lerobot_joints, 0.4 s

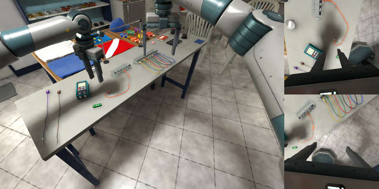R joints 100 15 -81 62 -87 105 -132, 732 -100 230, 0 0 -100, 0 -100 0, 128. L joints 93 35 -86 87 -88 97 -158, 675 219 124, -1 1 -100, -49 -87 0, 50. Torso joints 610. Camera 138 -1 538, 70 -2 -71, -3 -100 0
{"right_j1.pos": 100.0, "right_j2.pos": 15.0, "right_j3.pos": -80.6, "right_j4.pos": 61.8, "right_j5.pos": -87.2, "right_j6.pos": 105.0, "right_j7.pos": -132.1, "right_grip.pos": 100, "left_j1.pos": 93.3, "left_j2.pos": 35.1, "left_j3.pos": -86.0, "left_j4.pos": 86.7, "left_j5.pos": -87.7, "left_j6.pos": 96.5, "left_j7.pos": -157.6, "left_grip.pos": 39, "t1.pos": 610.3}

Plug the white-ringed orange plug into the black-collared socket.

{"right_j1.pos": 100.0, "right_j2.pos": 15.1, "right_j3.pos": -80.6, "right_j4.pos": 62.0, "right_j5.pos": -87.2, "right_j6.pos": 105.0, "right_j7.pos": -132.0, "right_grip.pos": 100, "left_j1.pos": 87.4, "left_j2.pos": 30.5, "left_j3.pos": -87.7, "left_j4.pos": 83.4, "left_j5.pos": -92.5, "left_j6.pos": 90.3, "left_j7.pos": -171.7, "left_grip.pos": 39, "t1.pos": 610.4}
